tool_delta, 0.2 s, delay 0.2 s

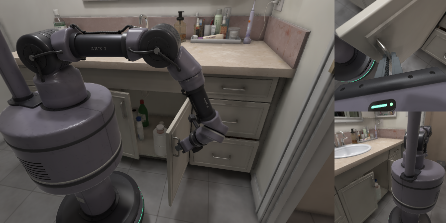R 39 588 605, -41 77 50, 77 -1 64, 10. Camera 1043, -2 55 84, 100 3 0

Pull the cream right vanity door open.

R500500500500500500514
